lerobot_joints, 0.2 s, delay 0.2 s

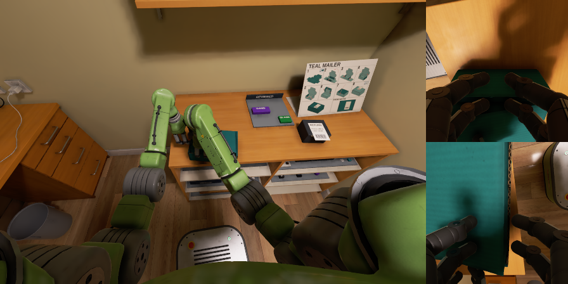R joints -26 -8 63 64 116 147 -23, 488 -22 863, 14 -2 -99, -96 22 -14, 40, tips 19 -30 145, 18 25 146, -18 25 146, -18 -34 145. L joints -10 14 52 41 65 -137 -129, 569 51 847, -4 -22 -98, 97 -25 2, 16, tips 19 16 146, 18 -16 147, -18 -17 146, -18 18 147. Torso joints 644. Base. Camera 95 -10 1480, 56 -8 -82, -15 -99 0
{"right_j1.pos": -25.7, "right_j2.pos": -8.4, "right_j3.pos": 62.7, "right_j4.pos": 64.4, "right_j5.pos": 115.8, "right_j6.pos": 146.7, "right_j7.pos": -22.7, "right_grip.pos": 31, "right_thumb_x.pos": 18.5, "right_thumb_y.pos": -30.5, "right_thumb_z.pos": 145.1, "right_index_x.pos": 18.4, "right_index_y.pos": 25.2, "right_index_z.pos": 145.5, "right_middle_x.pos": -18.4, "right_middle_y.pos": 25.4, "right_middle_z.pos": 145.6, "right_ring_x.pos": -18.4, "right_ring_y.pos": -34.5, "right_ring_z.pos": 145.1, "left_j1.pos": -10.3, "left_j2.pos": 13.8, "left_j3.pos": 52.3, "left_j4.pos": 41.3, "left_j5.pos": 64.9, "left_j6.pos": -136.6, "left_j7.pos": -128.8, "left_grip.pos": 13, "left_thumb_x.pos": 18.6, "left_thumb_y.pos": 16.0, "left_thumb_z.pos": 146.3, "left_index_x.pos": 18.4, "left_index_y.pos": -16.5, "left_index_z.pos": 146.6, "left_middle_x.pos": -18.4, "left_middle_y.pos": -16.8, "left_middle_z.pos": 146.3, "left_ring_x.pos": -18.4, "left_ring_y.pos": 17.7, "left_ring_z.pos": 146.7, "t1.pos": 644.4, "forward.pos": 0.0, "left.pos": 0.0, "turn_left.pos": 0.0}

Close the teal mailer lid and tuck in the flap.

{"right_j1.pos": -26.8, "right_j2.pos": -9.6, "right_j3.pos": 61.3, "right_j4.pos": 67.8, "right_j5.pos": 115.7, "right_j6.pos": 143.8, "right_j7.pos": -20.5, "right_grip.pos": 21, "right_thumb_x.pos": 18.5, "right_thumb_y.pos": -23.0, "right_thumb_z.pos": 145.1, "right_index_x.pos": 18.4, "right_index_y.pos": 20.8, "right_index_z.pos": 145.2, "right_middle_x.pos": -18.4, "right_middle_y.pos": 20.4, "right_middle_z.pos": 145.1, "right_ring_x.pos": -18.4, "right_ring_y.pos": -21.7, "right_ring_z.pos": 145.2, "left_j1.pos": -10.6, "left_j2.pos": 13.1, "left_j3.pos": 54.0, "left_j4.pos": 40.6, "left_j5.pos": 65.4, "left_j6.pos": -138.3, "left_j7.pos": -127.1, "left_grip.pos": 13, "left_thumb_x.pos": 18.6, "left_thumb_y.pos": 15.5, "left_thumb_z.pos": 146.2, "left_index_x.pos": 18.4, "left_index_y.pos": -16.2, "left_index_z.pos": 146.7, "left_middle_x.pos": -18.4, "left_middle_y.pos": -36.2, "left_middle_z.pos": 151.8, "left_ring_x.pos": -18.4, "left_ring_y.pos": 29.8, "left_ring_z.pos": 150.7, "t1.pos": 642.5, "forward.pos": 0.0, "left.pos": -0.1, "turn_left.pos": 0.0}
